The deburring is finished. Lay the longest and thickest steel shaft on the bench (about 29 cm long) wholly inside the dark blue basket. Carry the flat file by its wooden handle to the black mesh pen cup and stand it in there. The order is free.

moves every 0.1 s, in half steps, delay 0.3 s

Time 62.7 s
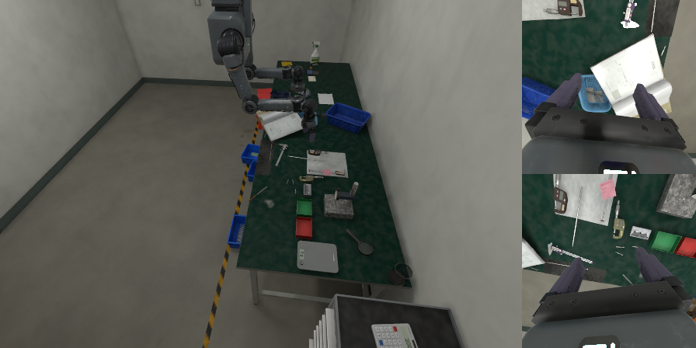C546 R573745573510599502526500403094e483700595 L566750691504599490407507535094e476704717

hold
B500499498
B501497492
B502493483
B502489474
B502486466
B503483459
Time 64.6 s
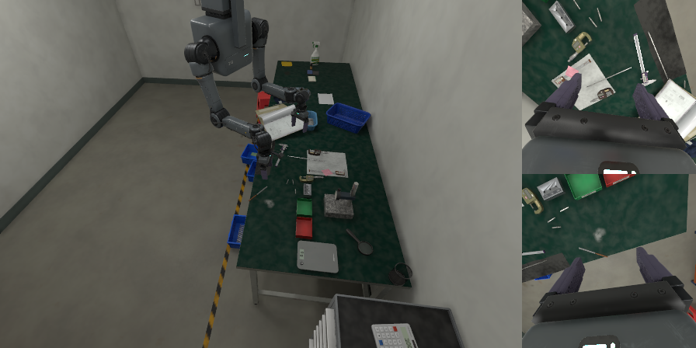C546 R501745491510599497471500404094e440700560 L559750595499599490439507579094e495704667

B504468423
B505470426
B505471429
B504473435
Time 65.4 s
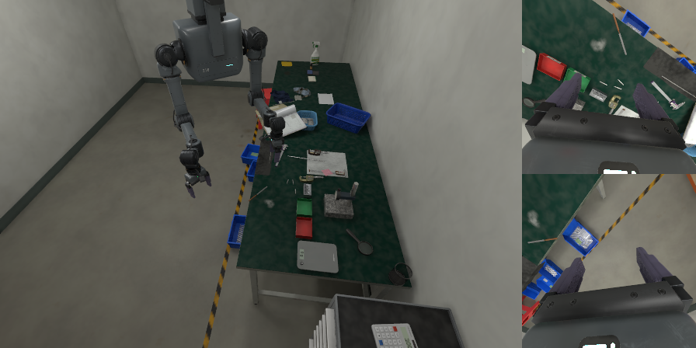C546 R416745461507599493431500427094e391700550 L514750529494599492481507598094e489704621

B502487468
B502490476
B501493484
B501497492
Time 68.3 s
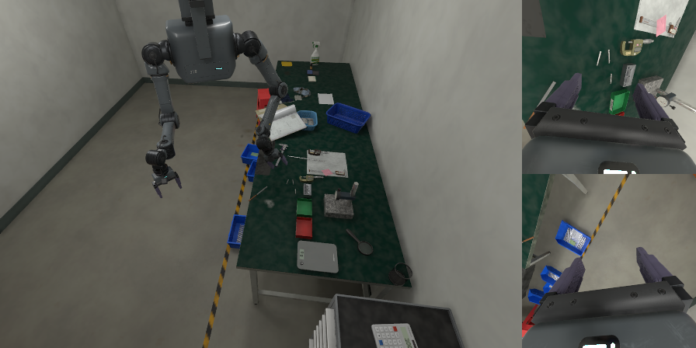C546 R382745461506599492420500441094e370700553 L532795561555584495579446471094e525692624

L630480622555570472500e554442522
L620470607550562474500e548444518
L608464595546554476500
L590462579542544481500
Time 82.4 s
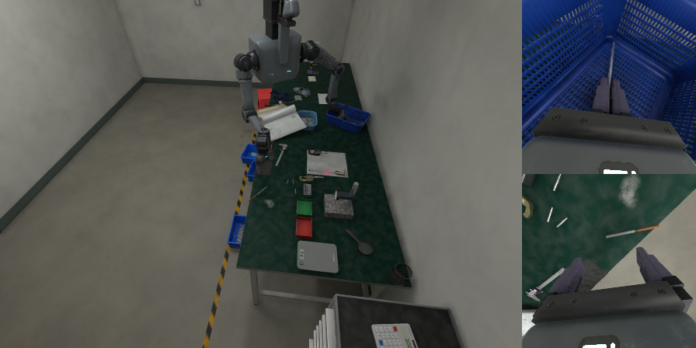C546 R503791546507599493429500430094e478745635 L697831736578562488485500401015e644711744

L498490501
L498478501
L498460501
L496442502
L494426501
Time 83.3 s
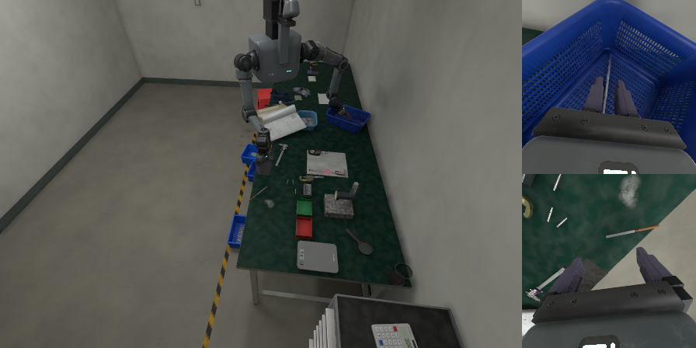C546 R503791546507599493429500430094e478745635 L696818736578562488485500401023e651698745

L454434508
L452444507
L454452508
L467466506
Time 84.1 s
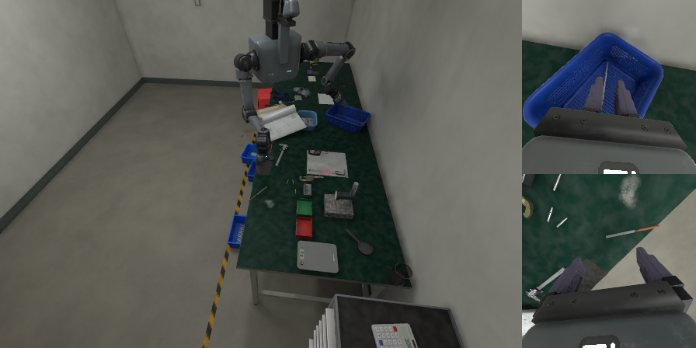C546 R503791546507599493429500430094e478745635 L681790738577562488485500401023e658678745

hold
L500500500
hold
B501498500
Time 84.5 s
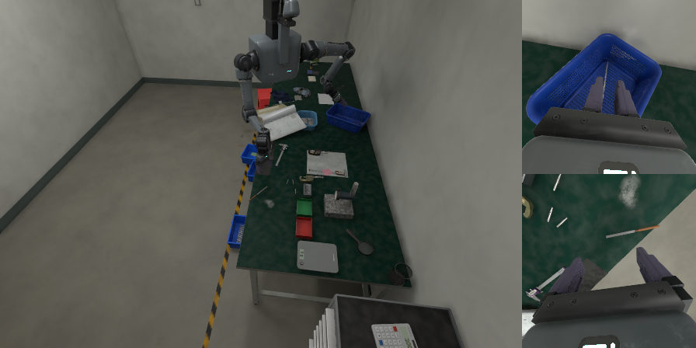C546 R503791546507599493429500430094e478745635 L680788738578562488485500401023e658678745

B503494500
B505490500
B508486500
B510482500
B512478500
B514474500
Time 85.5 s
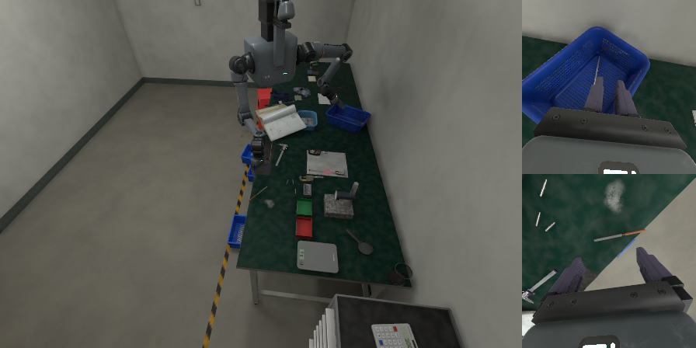C546 R495791535507599493429500430094e469745625 L672788728578562488485500401023e650678735

B523457500
B525454500
B527451500
B528449499
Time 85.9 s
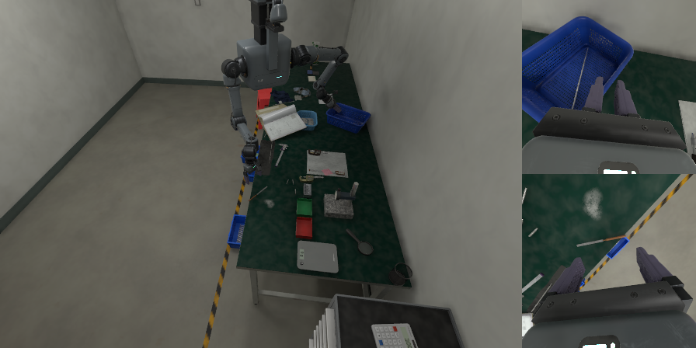C546 R484791522507599493429500430094e458745611 L660788714578562488485500401023e639678721

B529446499
B530444500
B531442500
B532441500
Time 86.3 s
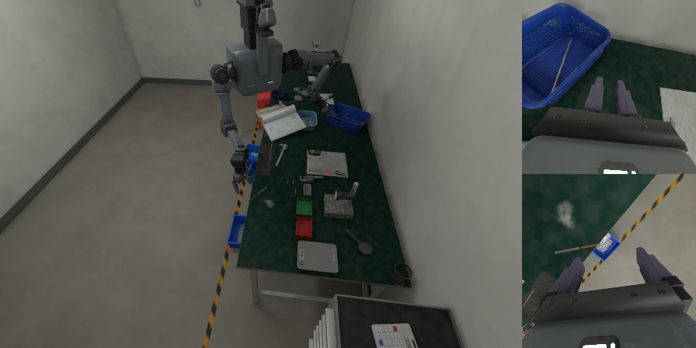C546 R466791500507599493429500430094e439745587 L643788693578562488485500401023e619678697

B533439500
B534437500
B534436500
B534436500
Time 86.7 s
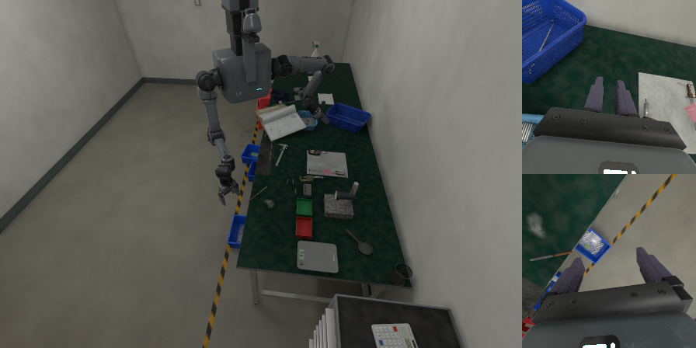C546 R450791480507599493429500430094e425745570 L627788673578562488485500401023e605678680

B535435500
B535435500
B536434500
B536434499
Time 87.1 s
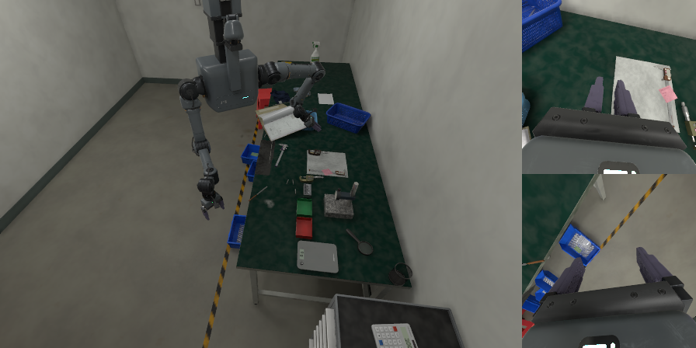C546 R430791455507599493429500430094e405745545 L607788648578562488485500401023e585678655

B535435499
B534437500
B534437500
B534438500
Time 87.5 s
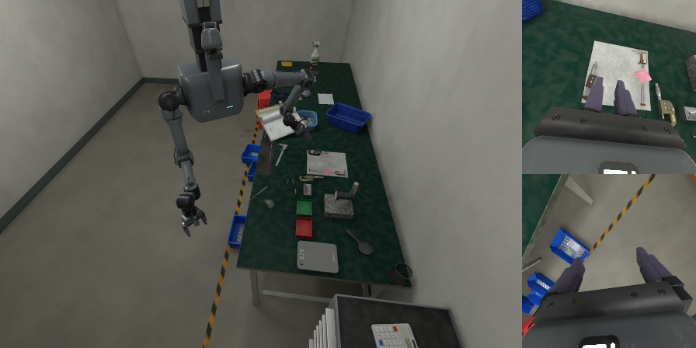C546 R409791430507599493429500430094e384745519 L587788622578562488485500401023e565678629

B533439500
B532441500
B531443500
B530444500
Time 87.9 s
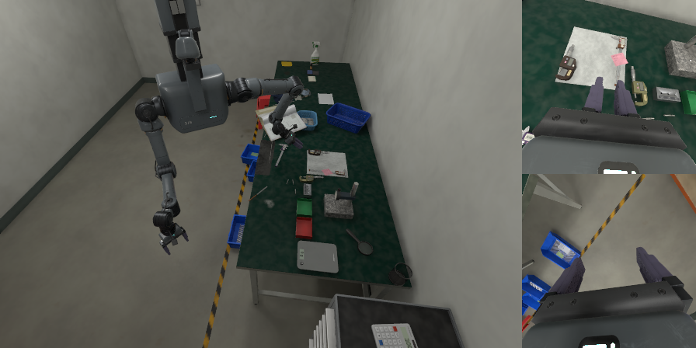C546 R389791405507599493429500430094e364745495 L567789597578562488485500401023e545678604

B528447500
B527450500
B525453500
B524455500
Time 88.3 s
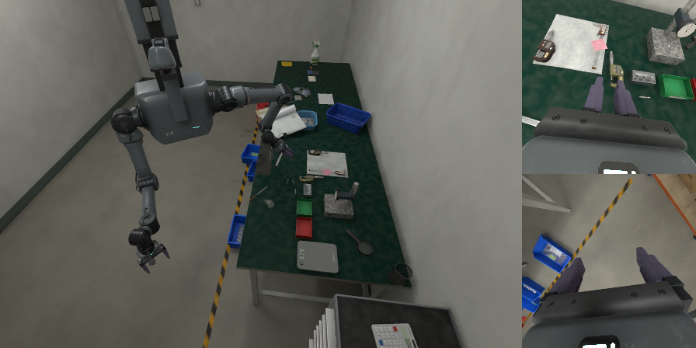C546 R371791382507599493429500430094e346745472 L549788575578562488485500401023e527678582

B522458499
B521461499
B519465500
B517469501
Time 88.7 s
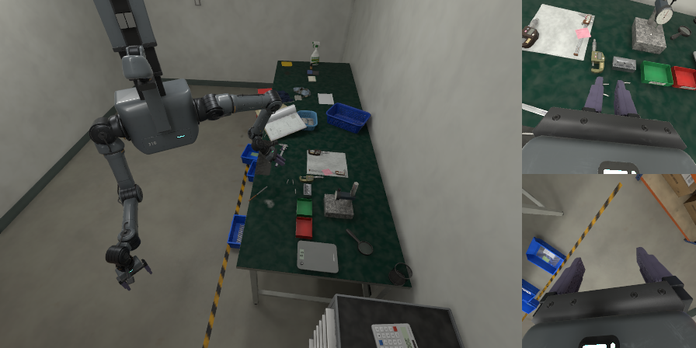C546 R356790364507599493429500430094e331745454 L533789556578562488485500401023e511678563

B515472500
B513476500
B511480500
B509484500
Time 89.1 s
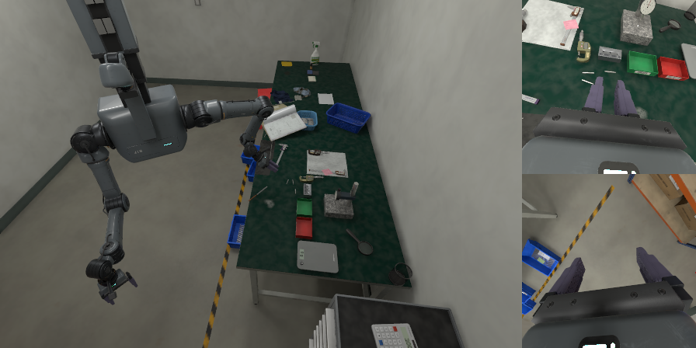C546 R344790350507599493429500430094e319745440 L522789542578562488485500401023e500678549

B507487500
B505491500
hold
hold
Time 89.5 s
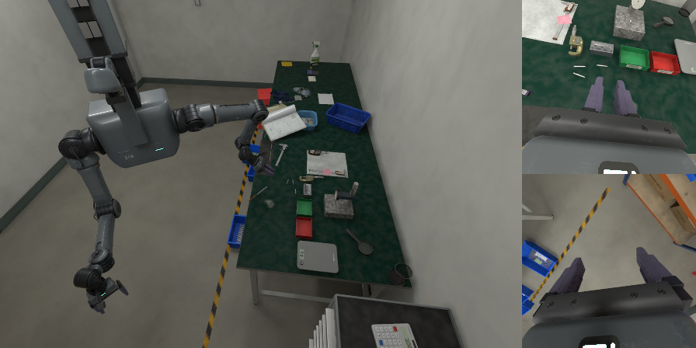C546 R338790342507599493429500430094e313745431 L515789534578562488485500401023e494678541

hold
hold
hold
L500500500
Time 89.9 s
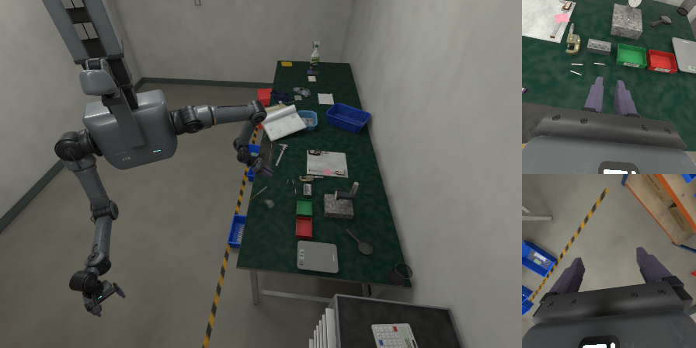C546 R336790340507599493429500430094e311745429 L514788532578562488485500401023e492678539

hold
hold
hold
L495504498500496500503
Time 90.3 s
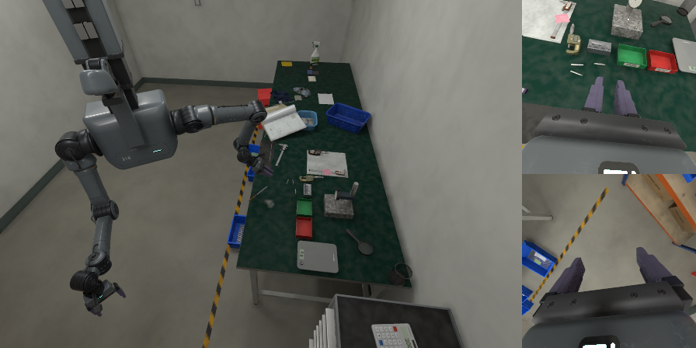C546 R336791340507599493429500430094e311745429 L514788532578562488485500401023e492678539

L488508495500492500506
L479514490500484500500
L472520485500478500509
L461528482500470500500
L453532479500464500504
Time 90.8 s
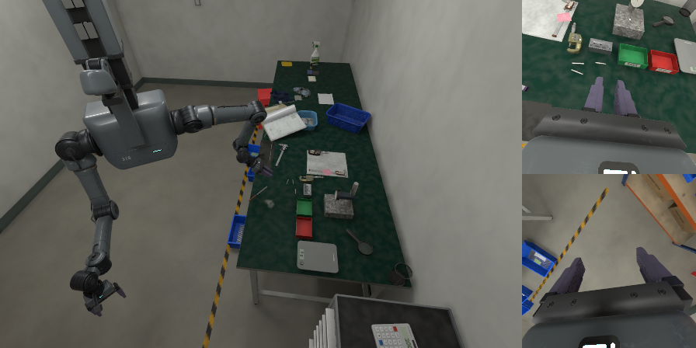C546 R336791340507599493429500430094e311745429 L513789532578562490487500401023e492680539

L451534478501462502500
L452534477501464502503
L452534477500464500500e475578477
L449536479500462500503e486572451
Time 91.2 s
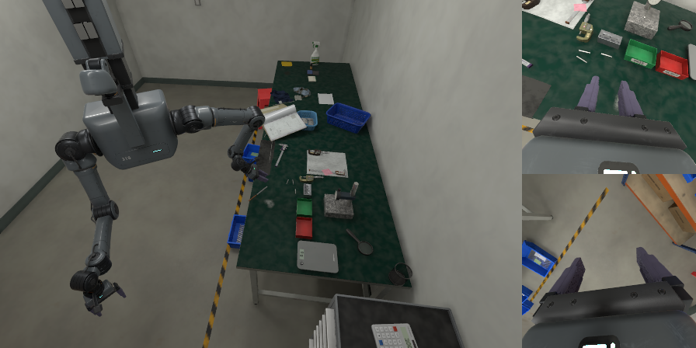C546 R336791340507599493429500430094e311745429 L505795528578562507509500400036e489689540

L449536475500462500500e493556447
L451534476500464500500e484546470
L449534479500464500500e473546491
L449534479501464502500e463548503
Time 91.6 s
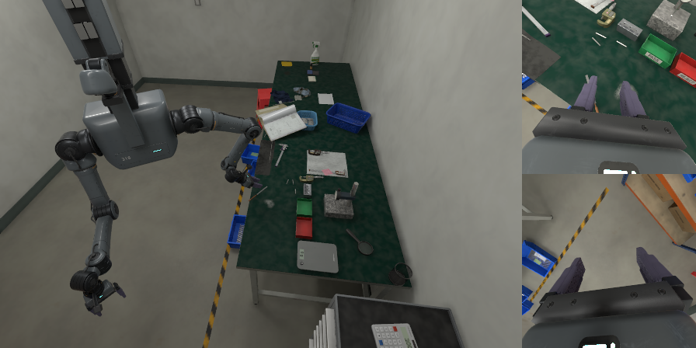C546 R336791340507599493429500430094e311745429 L493803523573563529537500407042e484704535

L460538484500468500500e454550510
L473544491498474501503e444550518
L491550505498484501500e431548531
L507554514500492500500e420544541
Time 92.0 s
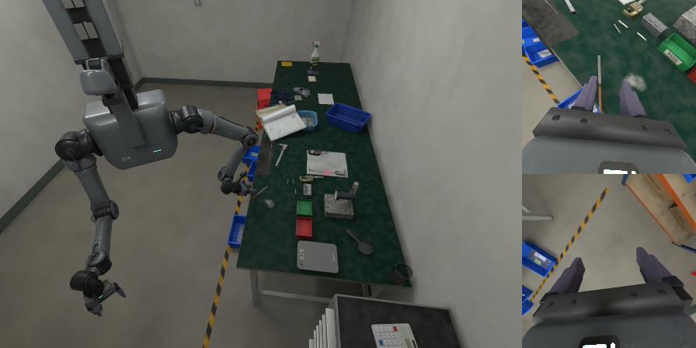C546 R336791340507599493429500430094e311745429 L483810518562563547561500420042e479715531

L515552521500496500500e419538539
L518546522e427530533
L517534516
L512522510
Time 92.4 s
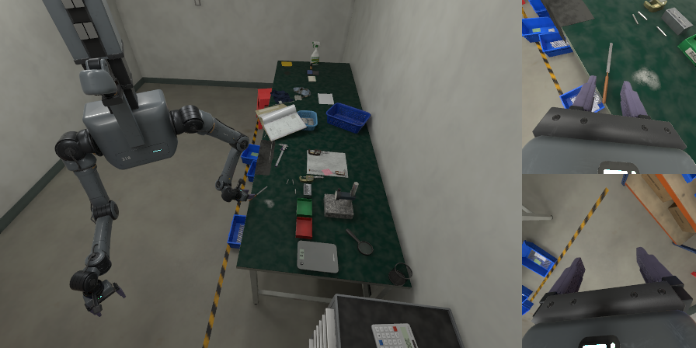C546 R336790340507599493429500430094e311745429 L480821518555563555571500430045e464725537

L506510504
hold
hold
hold
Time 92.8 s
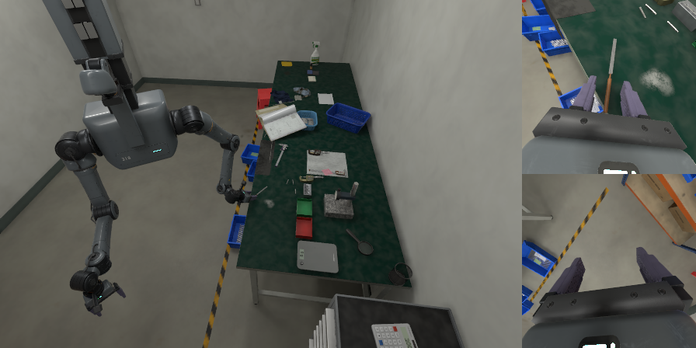C546 R336791340507599493429500430094e311745429 L483829522554563556572500431045e452730542

L501500497500500500485
L499502498500500500481
L498506496
L495510496
L495510496502502499500
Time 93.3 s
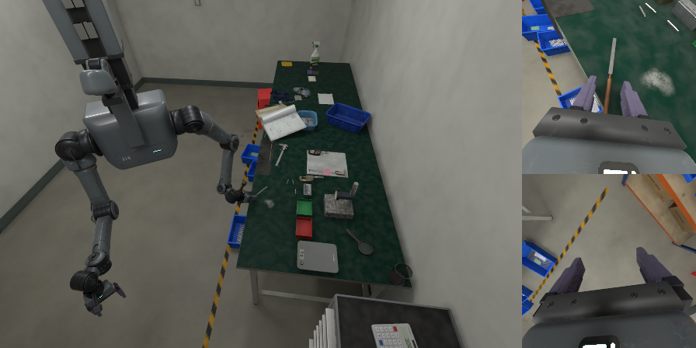C546 R336791340507599493429500430094e311745429 L484829522554563556572500430045e451730542

L496510497
L499506498
L500504500
L500502500
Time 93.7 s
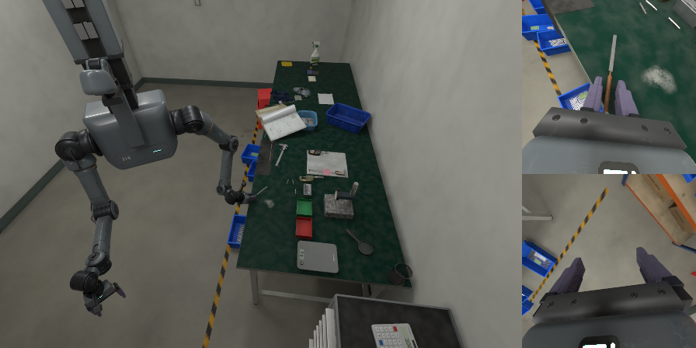C546 R336791340507599493429500430094e311745429 L483831522555563556571500430026e450732541

L500500500500500500473
hold
hold
hold
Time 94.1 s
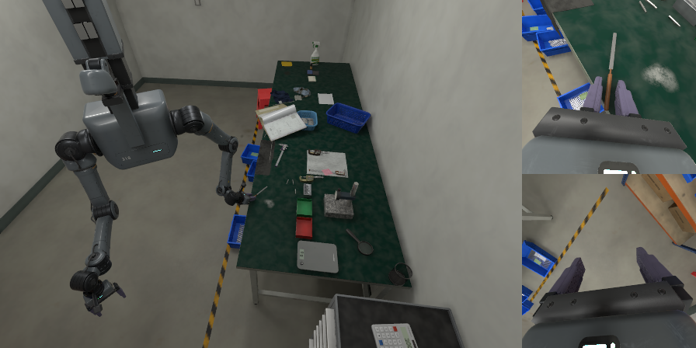C546 R336791340507599493429500430094e311745429 L483832521555562555571500430026e450732540

hold
hold
hold
hold
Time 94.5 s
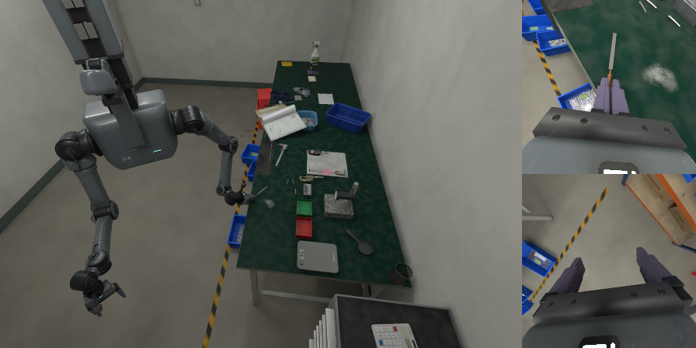C546 R336791340507599493429500430094e311745429 L483832521555562555571500430007e450732540

L500492500
L499484498498500501500
L507474492496500497500
L516464483492498493500
L526458471486498487500
L533456463482498482500e565466482
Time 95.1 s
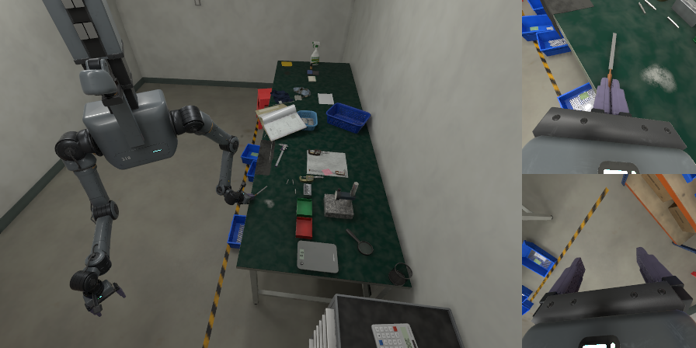C546 R336791340507599493429500430094e311745429 L483830521555563555571500429007e451731541

L540458455477498481500e566464480
L546460449474496480500e556466478
L543462448471496479500e549468477
L542462447470498482500e544466480
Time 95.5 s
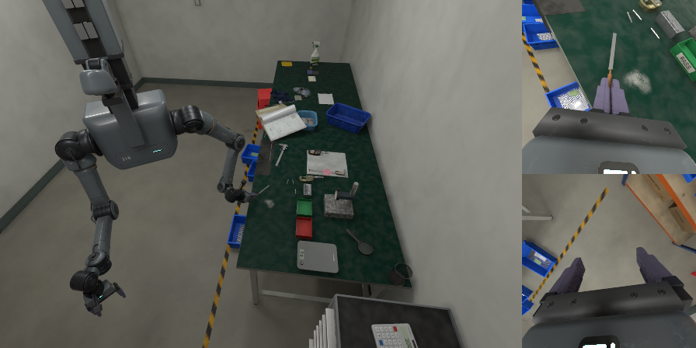C546 R336790340507599493429500430094e311745429 L489820514561563548571483431007e466723538

L542462447468498482500e539470484
L543462448469498484500e536470486
L543462448468498485500e528470493
L542462447469498487500e518476500
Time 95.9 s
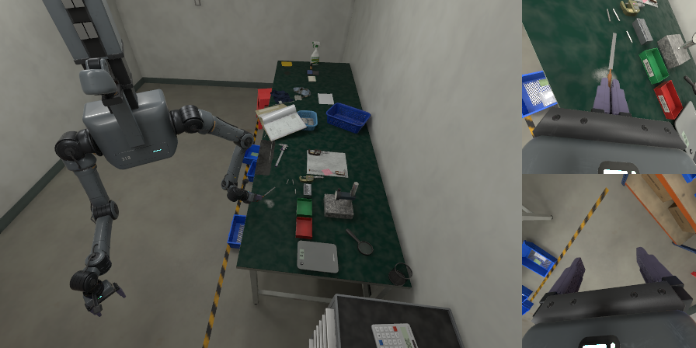C546 R336790340507599493429500430094e311745429 L497813504569562537569461438007e474718534

L542462447467498488500
L541464448466498491500
L541462448467500492500
L543462448467500492500
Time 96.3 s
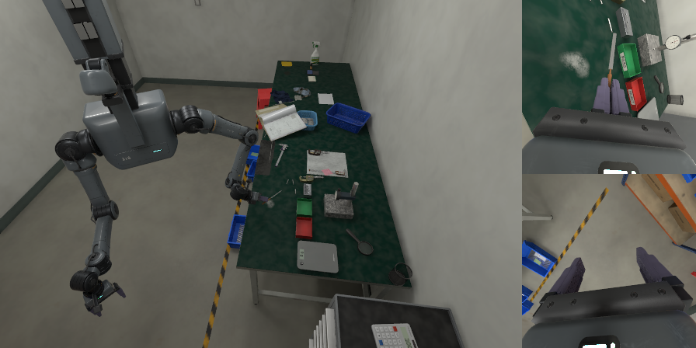C546 R336790340507599493429500430094e311745429 L506804492575562524564441451007e480712533

L543462448465498493500e486492534
L541462448464498496500
L538464447463500499500
L540464446464500500500
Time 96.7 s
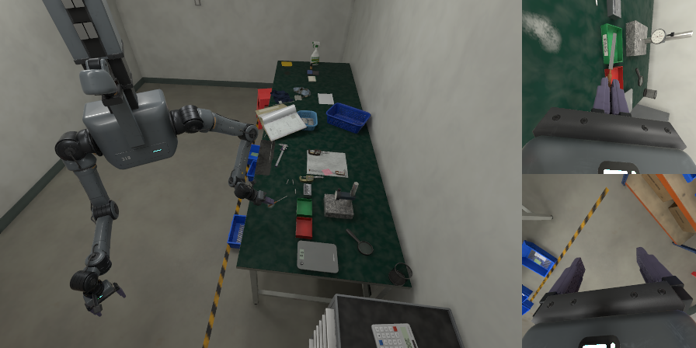C546 R336791340507599493429500430094e311745429 L517795479579561507560425472007e478709540

L540468446465500502500
L541472445466500504500
L541478445465500507500
L543480444465500507500
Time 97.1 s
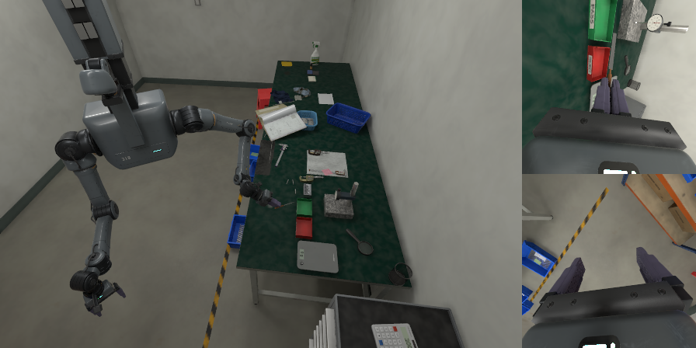C546 R336791340507599493429500430094e311745429 L525788469580560494560420492007e475708544

L542482442466498508500
L541482440465500511500
L542482442466500513500
L540482443466500513500
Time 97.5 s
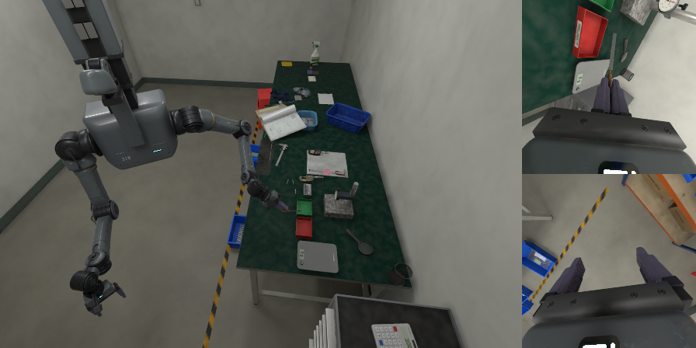C546 R336791340507599493429500430094e311745429 L534783457577559478563423513007e470713547

L540480443469500514500
L540480443470500516500
L536482448472500516500
L530486458478500514500
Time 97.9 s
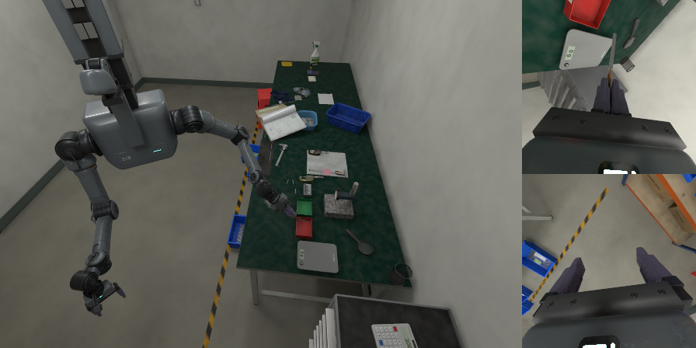C546 R336791340507599493429500430094e311745429 L543779444572559464569435532007e466720542

L521490471485500510500
L513494482490500507500
L507498492495500503500
hold
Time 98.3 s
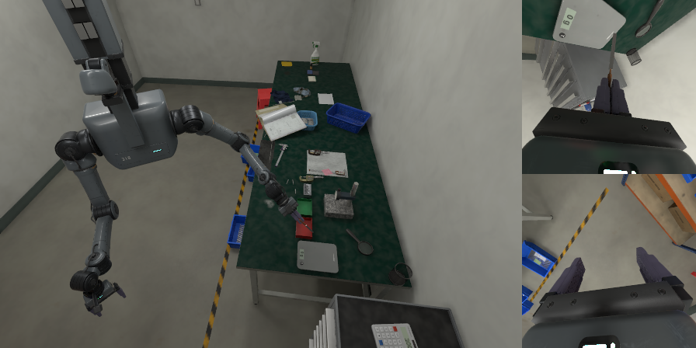C546 R336791340507599493429500430094e311745429 L551775433566558452575451544007e467725534

L500500500
hold
hold
B502504499
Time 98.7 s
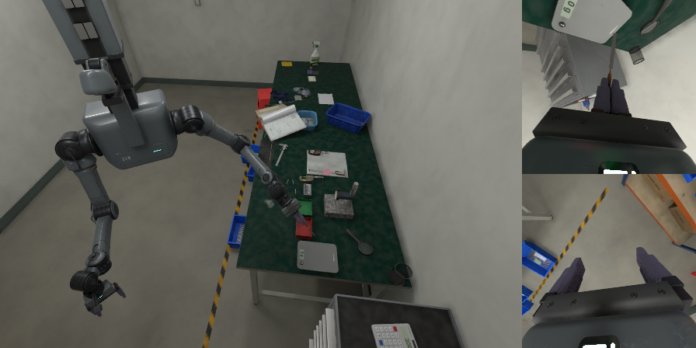C546 R336791340507599493429500430094e311745429 L553774430564557449577455546007e467725531

B505511498
B509520496
B514528495
B517535493
B520541492
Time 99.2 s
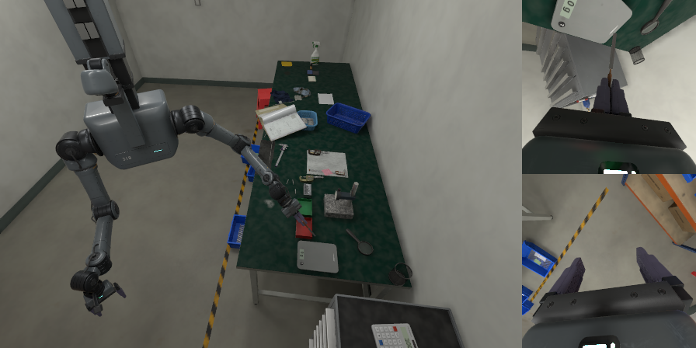C546 R337790340507599493429500430094e313745430 L554775430564557449577455546007e470726531

B523547490
B526552489
B528556489
B529559489
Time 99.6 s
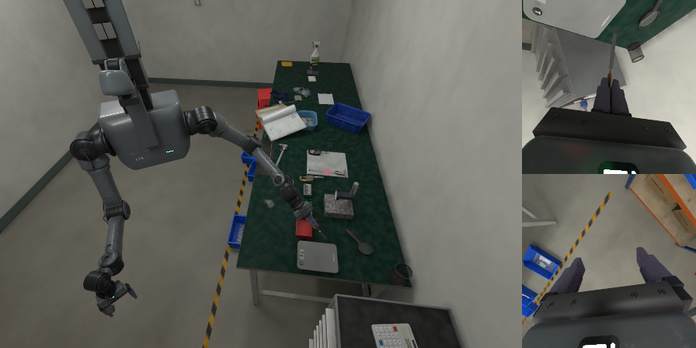C546 R351790339507599492427500431094e328745429 L570775425563557448578455544007e487725528

B530560488
B530561487
B530561488
B530561488
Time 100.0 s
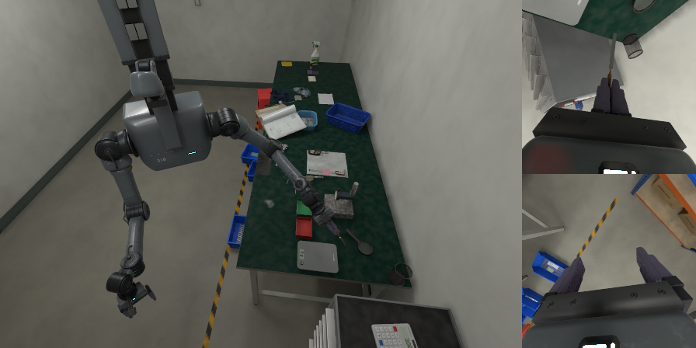C546 R373790338507599492425500434094e354745428 L595774415561557446579455542007e515725521

B529559488
B527555489
B525551490
B522546491
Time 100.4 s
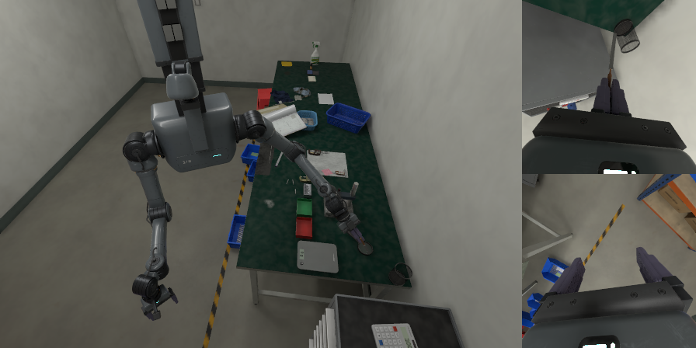C546 R398791335506599492422500437094e381745426 L622774404559557443581455539007e546725513

B519540492
B516533493
B513525495
B509518496
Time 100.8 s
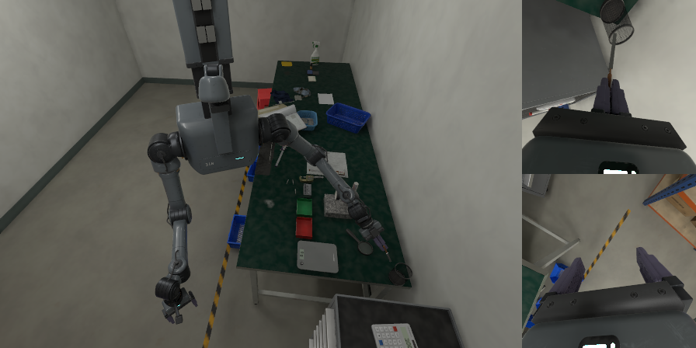C546 R421791332506599492420500440094e409745424 L647774393557557441582455536007e577725504

B505510498
hold
hold
hold
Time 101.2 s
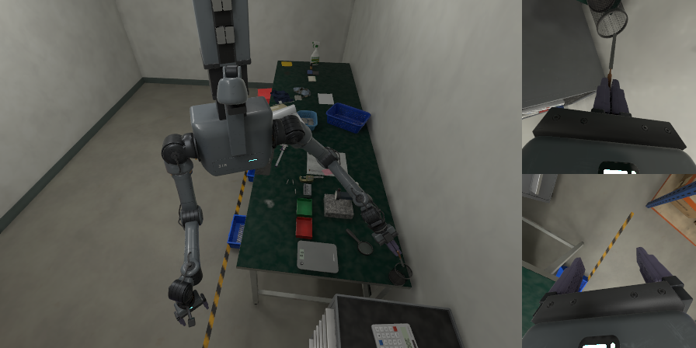C546 R429790330506599492419500441094e417745422 L657774388556557440582455535007e586725501

hold
hold
hold
hold
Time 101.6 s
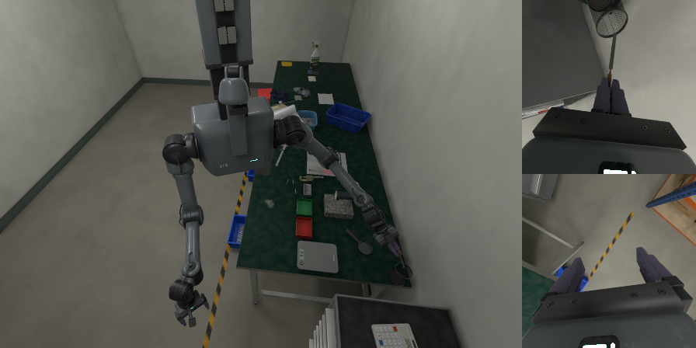C546 R429791330506599492419500441094e418745422 L657775388556557440582455535007e587725501

L502508499
L504520500
L506538499
L508556498
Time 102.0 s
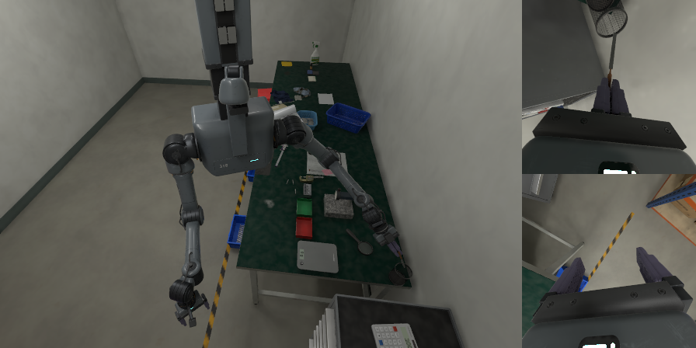C546 R430791330506599492419500441094e418745422 L657775388556557440582455535007e587725501

L512568496
L514574497
L514572497
L512566496
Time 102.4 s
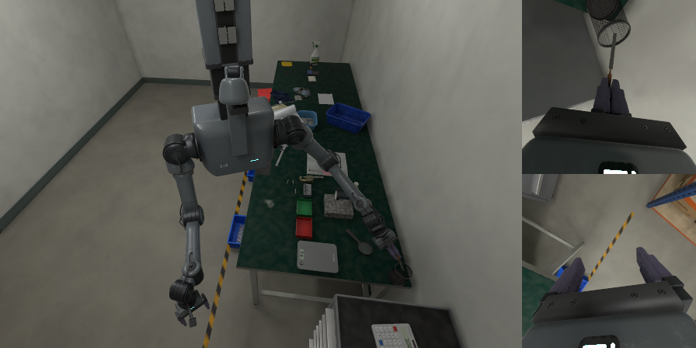C546 R430791330506599492419500441094e418745422 L659784388556557440583455534007e586727497

L508550498
L506536499
L504522500
L503510501500502500500
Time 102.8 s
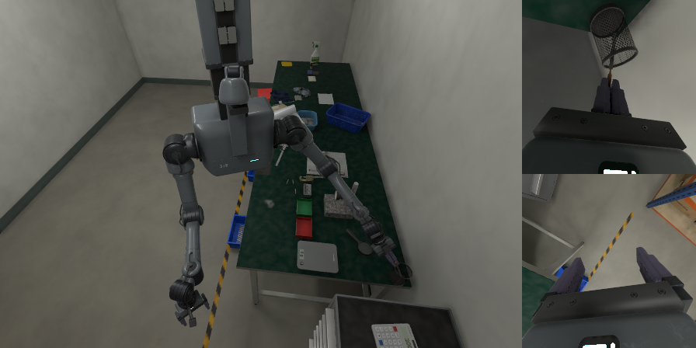C546 R430791330506599492419500441094e418745422 L662799387556557440582455535007e584731489

hold
hold
hold
hold
